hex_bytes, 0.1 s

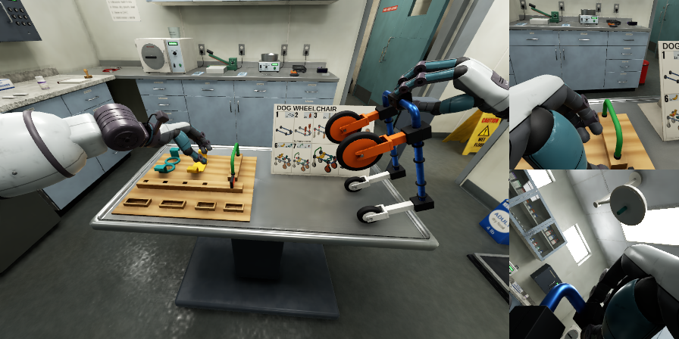R 365 128 476, -64 43 63, -52 -85 5, 19, tips 22 38 153, 30 78 154, 5 78 154. L -173 332 551, 56 82 13, 5 12 -99, 41, tips 22 -27 153, 34 -89 154, 9 -89 154. Base. Head 3 36. Camera 510, 0 59 81, 100 0 0

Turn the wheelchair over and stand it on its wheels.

8958868D589A80A798F6A8038197F47FE7E97F480C7ED7FD71E75E8297F573383EA65800800800800800800800800800800800800800800
